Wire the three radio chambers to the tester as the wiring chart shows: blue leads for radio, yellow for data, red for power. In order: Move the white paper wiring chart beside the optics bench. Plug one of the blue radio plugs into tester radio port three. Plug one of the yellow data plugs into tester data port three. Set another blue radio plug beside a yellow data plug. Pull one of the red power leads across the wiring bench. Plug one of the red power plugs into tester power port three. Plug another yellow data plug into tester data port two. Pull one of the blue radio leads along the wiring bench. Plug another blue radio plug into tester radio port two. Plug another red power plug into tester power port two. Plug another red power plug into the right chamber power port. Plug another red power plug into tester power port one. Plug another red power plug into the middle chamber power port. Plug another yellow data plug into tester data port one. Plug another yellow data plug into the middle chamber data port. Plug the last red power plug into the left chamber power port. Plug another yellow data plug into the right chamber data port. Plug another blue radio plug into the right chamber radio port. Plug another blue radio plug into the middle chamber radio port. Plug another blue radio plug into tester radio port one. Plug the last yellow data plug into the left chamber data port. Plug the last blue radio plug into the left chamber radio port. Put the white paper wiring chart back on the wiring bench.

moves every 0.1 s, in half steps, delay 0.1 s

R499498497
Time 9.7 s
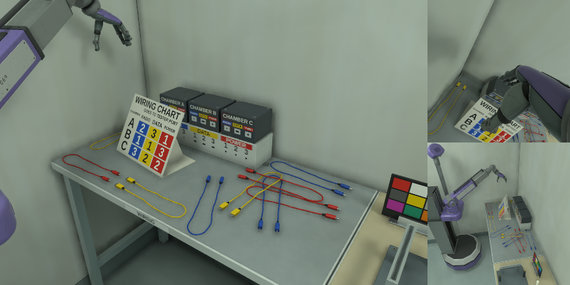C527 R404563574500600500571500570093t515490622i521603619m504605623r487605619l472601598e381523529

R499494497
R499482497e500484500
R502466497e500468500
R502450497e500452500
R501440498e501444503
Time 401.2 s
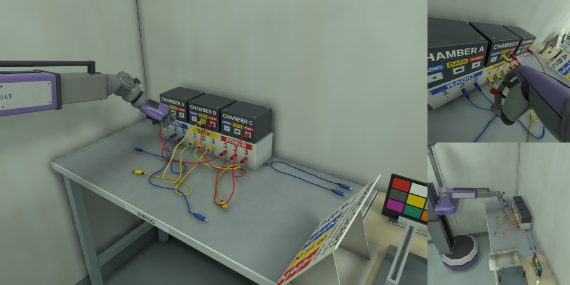C527 R450635553508595531596501474000t518536604i520558604m507533570r492529564l483531557e407583520

R531500541499554497500
R525498535498546499500
R519498526498534499500
R514498516500524500500
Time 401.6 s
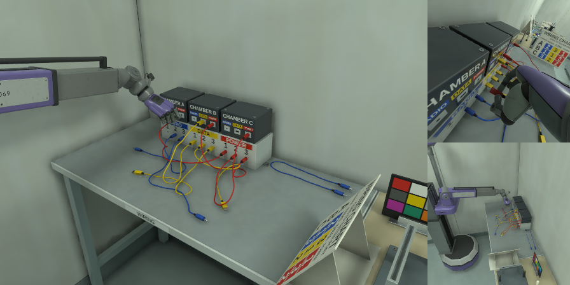C527 R456635561518595527583500445000t518536604i520558604m507533570r492529564l483531557e411584537

R507498507501514498500
R505496503t501504497i500495497
R503498499500502500500t501502499i500497499m500500501
R501498498m500500502l501500502
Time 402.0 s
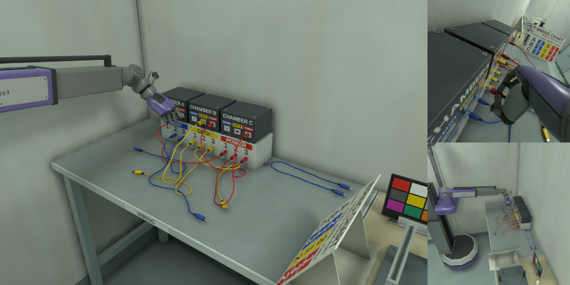C527 R457635562520594526580500440000t519536604i519558604m507533570r492529564l483531557e412584541

Rm500500503r499501500
Rt500502498i500496497l501500503
hold
hold
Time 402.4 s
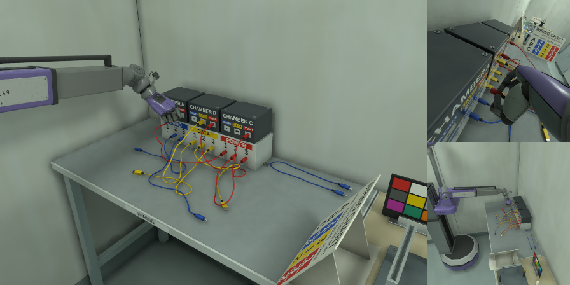C527 R457635562520595526580500439000t519536604i519559604m507532573r492530566l483531558e412584541

Ri501496498m500500501r500500499
hold
hold
R506494501496496502500
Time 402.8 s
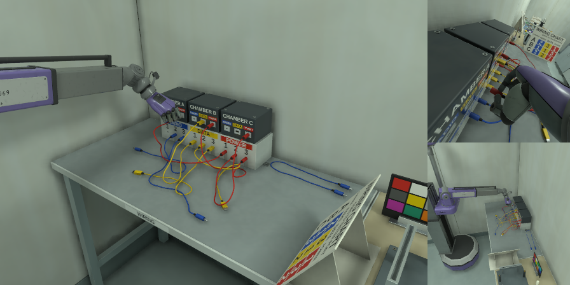C527 R457635562520595526580500440000t519536604i519559604m507532573r492529566l483531559e412584541

R512492507495492504500
R512492510
R509496508
R507498504
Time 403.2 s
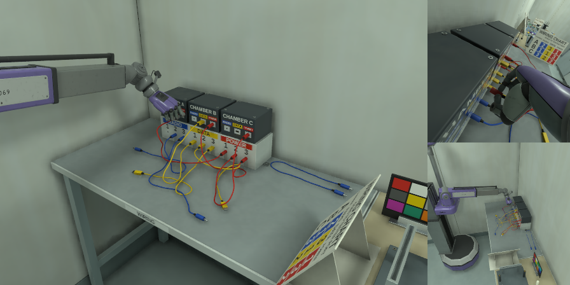C527 R459634564517595524582500442000t519536604i519559604m507532573r492529566l483531559e414583543

R503498502500500500500
R502498501
hold
hold
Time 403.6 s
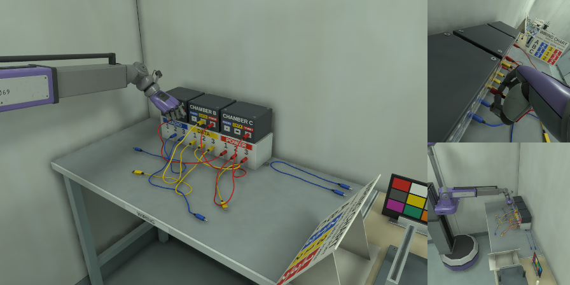C527 R459635565517596524582500442000t519536604i519559604m507532573r492529566l483531559e415583543

R502498497
Rt499501499r500500499
R500498500
R502496501
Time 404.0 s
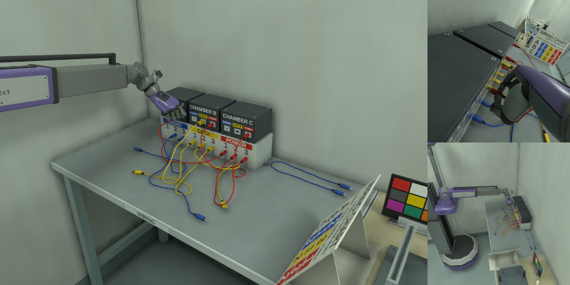C527 R459635565517596524582500442000t519536604i519559604m507532573r492529566l483531559e415583543

hold
Rt500502499
Rt500503498i501495497m500500499r499500498l501500500
Ri501494497m500500498r499500497
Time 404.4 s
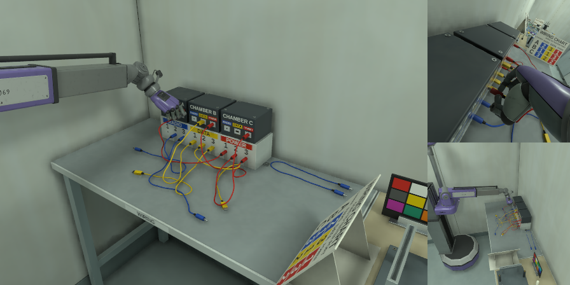C527 R460634565517595524582500442000t518536604i519559604m507532573r492529566l483531559e415583544

Rt500504497i501493496l500500499
Rt500505497m500500498
Rt500506497i501492496
Rl501500500
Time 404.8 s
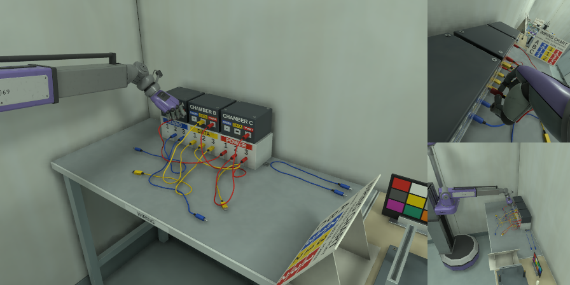C527 R460634565517595524582500442000t518536604i519558603m507532571r492529564l482531557e415583544

Rt500507496i502491495m500500499
hold
Rt501512493i503488492m500500501r500500499
R502496501t501515491i503485490m500500501
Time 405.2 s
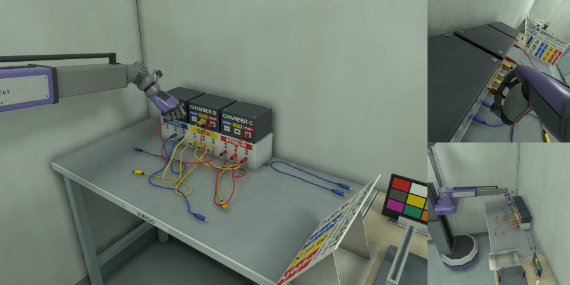C527 R460634565517595524582500442000t518536604i519557603m507532570r492529564l482531557e415583544

R503496502t501514492i503487492m500500499
R506496506t501513492i502489493m500500499r500500498
R507498507t502514491i503488492
R508498510t503516490i503487491
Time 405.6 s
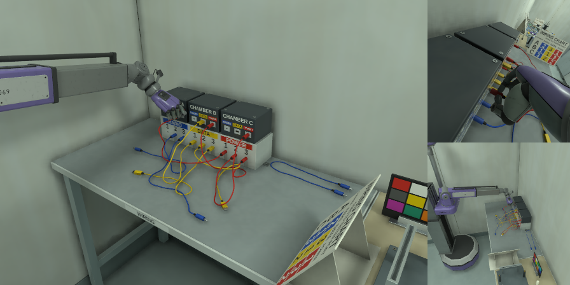C527 R460634566517596524582500442000t517537604i520557603m507532570r492529564l482531557e416583545

R509498513t503516489i503486490
R511500516
R510500514
hold
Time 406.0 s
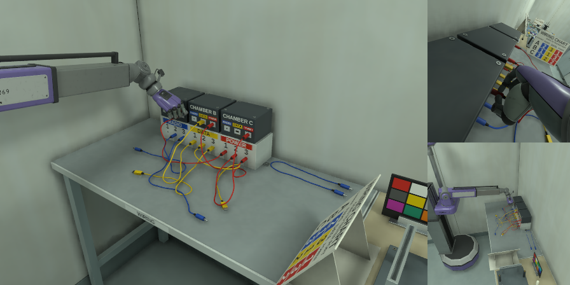C527 R461634567517596524581500442000t516537604i519557603m507532570r492529564l483531557e417583546

R505498508505502496500
R505500508513504491500
R503500507517506487500
R503500507516504489500
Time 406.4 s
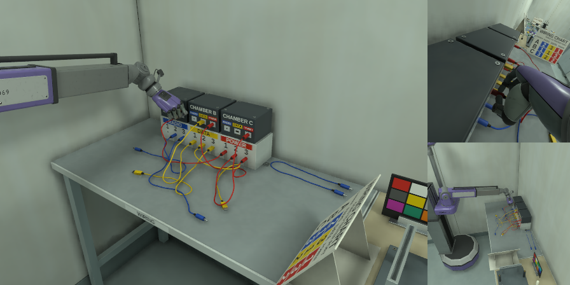C527 R461634567523593530580500440000t515537604i519557603m507532570r492529564l483531557e415584544

R503500507511502493500
hold
R506498506
hold
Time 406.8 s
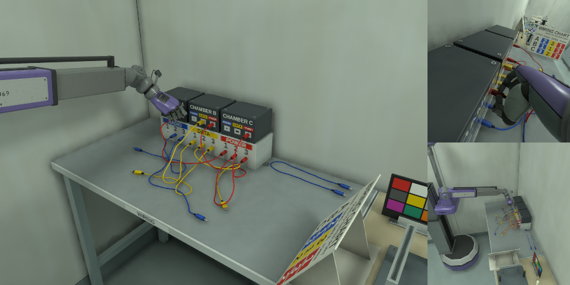C527 R462634567526590534579500439000t515537604i519557603m507532570r492529564l483531557e414585543

hold
R503498502t503509495i502492496r500500499
R501498498501500498500t501500500i500500499r499500500l499500500
Rt500499500i500501500r499500500l499500500
R501498498501500498500r501500500l501500500
R498504496t500498500i500501500r501500500l501500500
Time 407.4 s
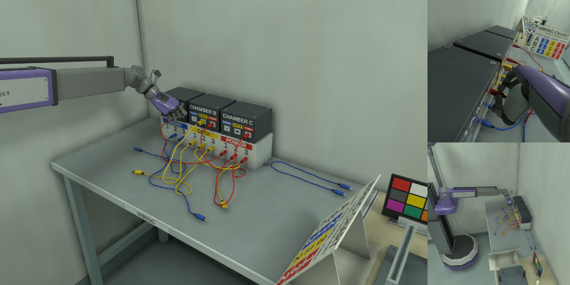C527 R461634567527590535579500439000t515536604i519559603m507532570r492529564l481531557e413585542

R495508492
R494508491t500494500i499505501m500500501r499500501l500500501
R495504490t500493501i498507502m500501508r499500503l501499505
Rt501495500i498507502m499501511r499501510l500501509
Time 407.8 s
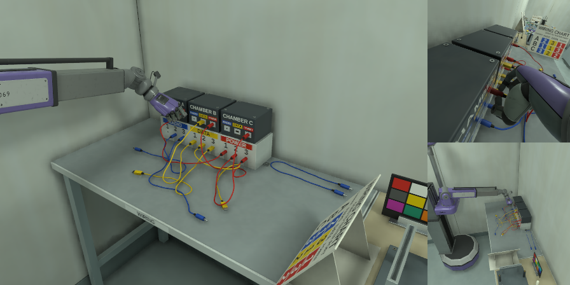C527 R461636566527590535579500439000t516532604i519562604m507532571r492529565l482530557e412587541

Rt501500500i499502501m499502510l500501506
Rt502503499i500498500m499503510r499502509l500502510
Rt501506499i501495499m500503507
Ri501495499
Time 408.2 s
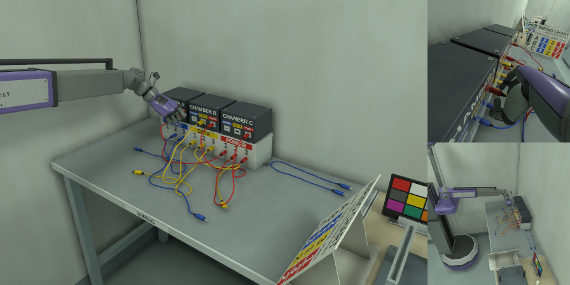C527 R460636566527590535579500439004t517531604i518565605m506535584r491531576l482531568e412587541

Ri501495499
Ri500495499l500501501
Rt500501500i500498499
Rt501500499i501497498m500500499l500501500
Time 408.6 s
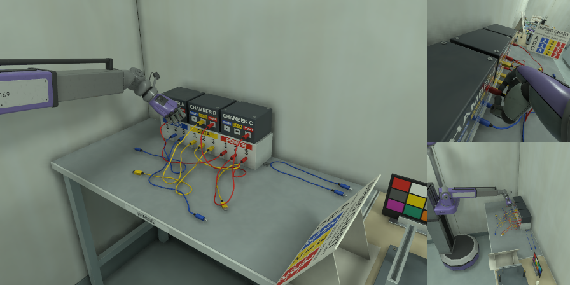C527 R460636566527590535579500439000t517535604i519560604m506536587r491531579l482532570e412587541

Rt501506496i502492495m500499496r500499496l501500497
Rt502512493i503487492m500498496l502499496
Rt502515492i503485490m500498496r500499496l502499496
Rm500498496r500499496l502499496
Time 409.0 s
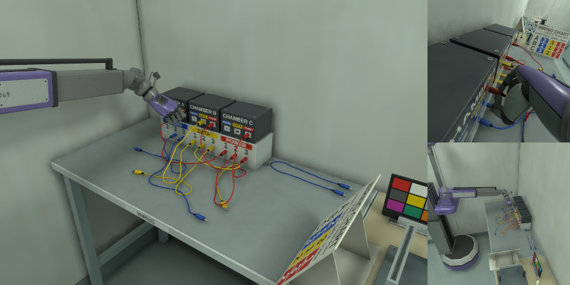C527 R460636566527590535579500439000t518536603i519558603m507534582r491530575l483531566e412587541

Rt501515492i503485490m500498496r500499496l501499496
Rm500499496r500499496l501499496
R501496498m500499496r500499496l501499496
Rm500499496r500499496
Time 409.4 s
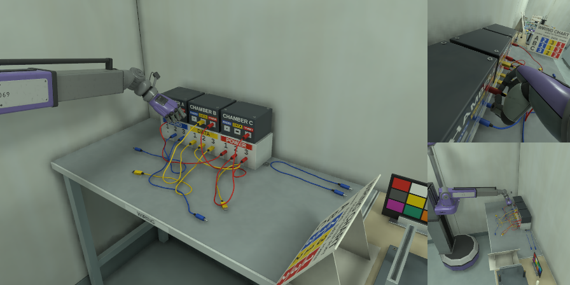C527 R460636566527590535579500439000t518537603i520558604m507533577r491529571l484530560e412587541

R500496500m500499496r500499496l500500498
R500496500m500499496r500499496
hold
Ri503484489m500500497r500500496l500501499
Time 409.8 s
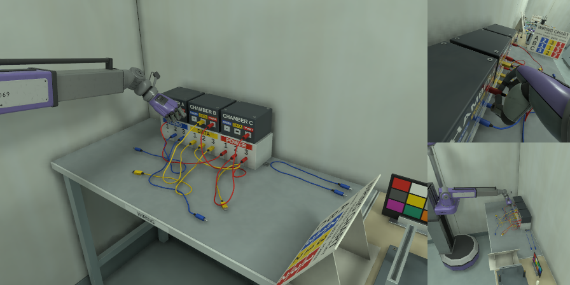C527 R460635566527590535579500439000t518537603i519558604m507532572r492528567l483530558e412586541

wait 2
Rt502515491m500501498r500500497
hold
R503498502
R505498503
R506498506
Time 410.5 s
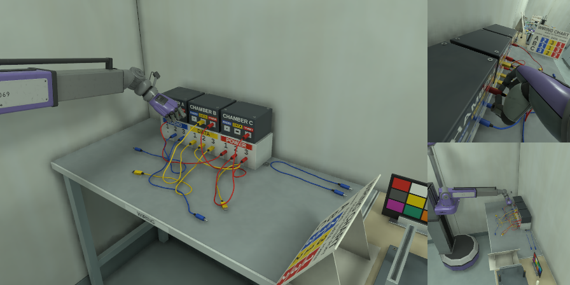C527 R461635566527590535579500439000t517537603i519558604m507532570r492528565l483531557e412586541

R505500508
R506500509
R506500509
hold
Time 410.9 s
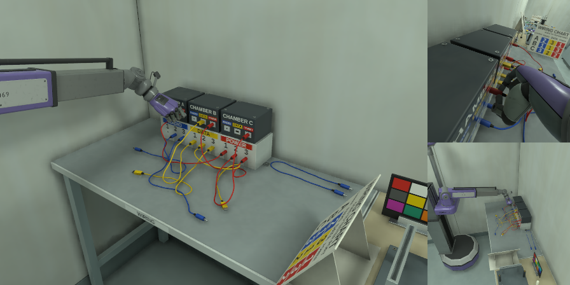C527 R461635566527590535579500439000t516537603i519558604m507532570r492528565l483531557e413587541

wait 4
R502500504t503513494i503486491m500500502r500501499l500500502
R500500500t502505497i501494496m500500506r500501505l501499504
R498498499t501496500i499504500m500502513r499503508l500500509
R499496497t501493501i499507501m500502509r499502509l499502512
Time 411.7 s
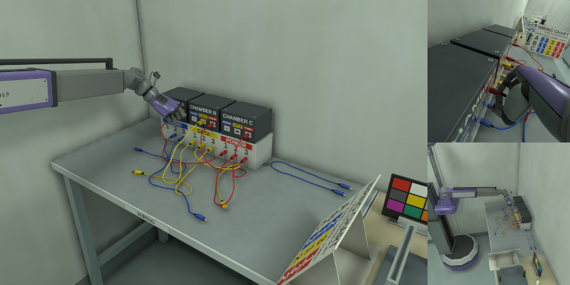C527 R461635566527590535579500439000t516537603i519559604m507532574r492529568l483530559e412587541

R498492496t501493502i499507501r500501506l499502509
R497488493t501495501m500501503r500501504
R492474486t501498500i500501501m500501503
R489460479500498500500t500500499m500501503r500500501l500501502
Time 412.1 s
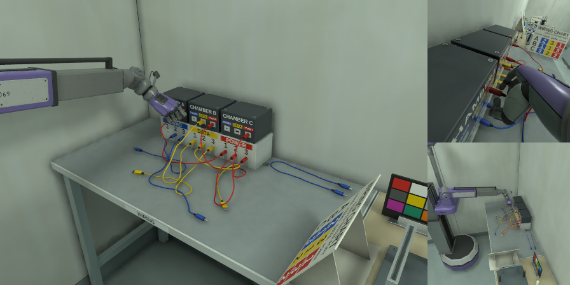C527 R460634566527590535579500439007t518529605i518567605m507535582r491531577l482532569e412585540

R488456474500486500500i500499500m499501503
R490460470499472502500m499501503
R496456457499454502500
R499448445499440502500
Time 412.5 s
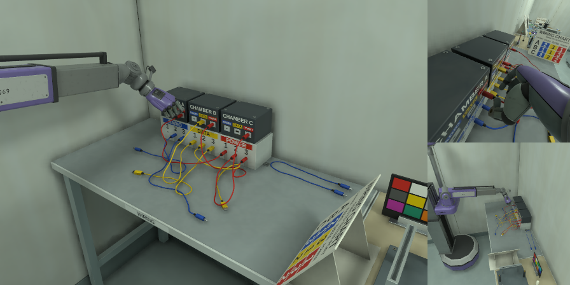C527 R458627561522590537586500449006t517529604i518566605m506536586r491531578l481532570e410577529

R501444434499430502500
R506446430499428502500l501500500
R511446429499428502500
R514448429499430502500
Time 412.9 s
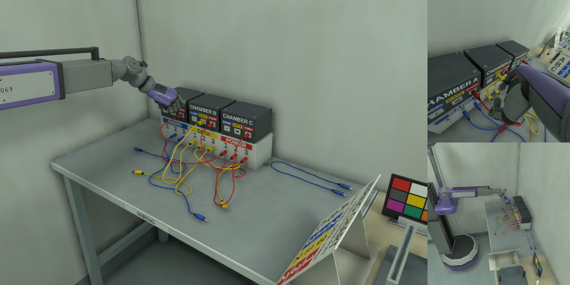C527 R458617550502591541600501492006t517530604i518566605m506536586r491531578l482532570e416568504

R515448427499428502500
R515450427497430501500
R517450428497430501500
R515452431500430500500
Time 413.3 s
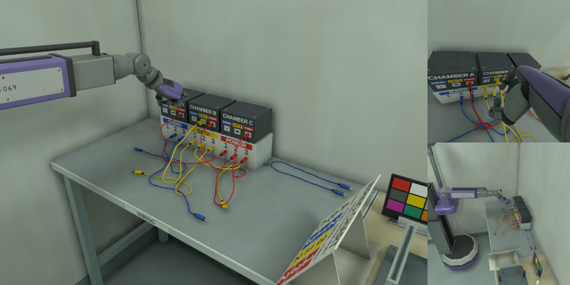C527 R460606534482592535590502543006t517530604i518566605m506536586r492531578l482532570e427560484

R513458442500440500500
R509468456500454500500
R506482475499474502500
hold
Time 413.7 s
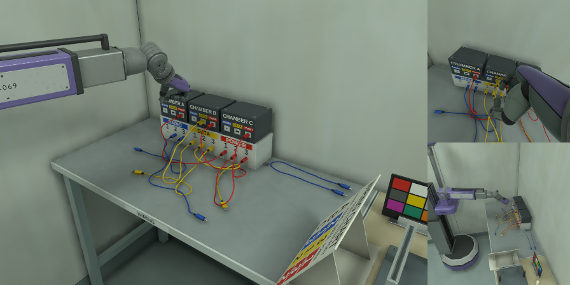C527 R461601526473592527573502568006t517530604i518566605m506536586r492531578l482532570e437554475

hold
hold
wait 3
R499500497
hold
